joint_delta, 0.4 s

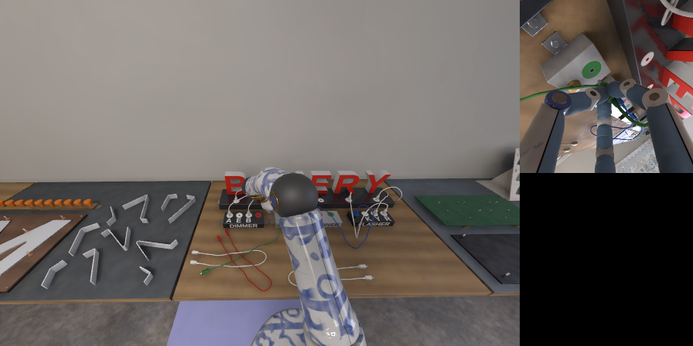R joints -18 39 3 91 -50 55 113, 615 39 91, 30 -53 -79, 39 -69 61, 3, tips 0 -5 143, 11 3 145, -11 3 145. Torso joints 522. Base. Camera 28 150 715, 82 -2 -58, -2 -100 0

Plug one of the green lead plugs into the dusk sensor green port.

R500505497505495490507498t500508496i479493487m520492487 B500500500
